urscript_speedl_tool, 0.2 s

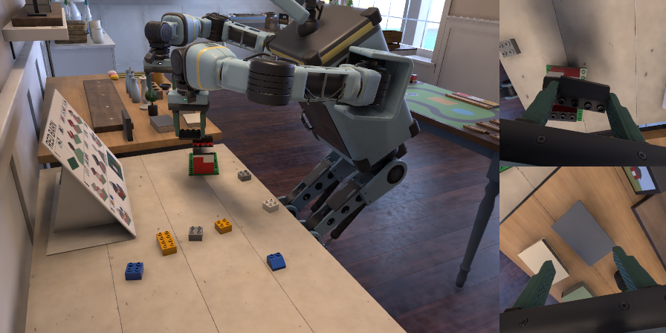R -312 382 1393, 0 100 -1, -100 0 -1, 77. L -165 412 1063, 0 100 1, -100 0 1, 62. Base. Camera 561, 1 44 90, 100 -3 0

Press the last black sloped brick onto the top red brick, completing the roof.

speedl(in_tool([0.000, 0.000, 0.000, 0.00, 0.00, 0.00]), a=5) # right
rq_move(75) # right
speedl(in_tool([0.000, 0.000, 0.000, 0.00, 0.00, 0.00]), a=5) # left
rq_move(133) # left
set_base([-0.063, -0.142, 0.17])
